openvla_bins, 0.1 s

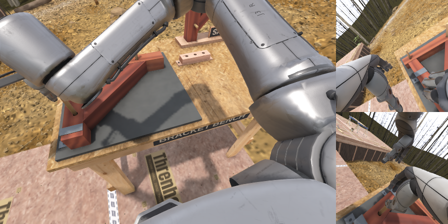R -328 -56 406, -23 50 83, -67 -70 24, 31, tips 15 27 134, 25 74 136, 7 74 135, -11 74 131. L -436 -130 387, 0 62 78, 40 72 -57, 104, tips 9 10 133, 25 -112 135, 7 -113 135, -11 -113 131. Base. Head -23 52. Camera 481, 0 -62 -78

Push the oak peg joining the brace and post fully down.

126 129 128 130 126 131 74 128 128 128 128 128 128 128 128 128 128 128 128 128 128 128 128 128 128 255 128 128 128 128 128 128 128 128 128 128 128 128 128 128 128 128 128
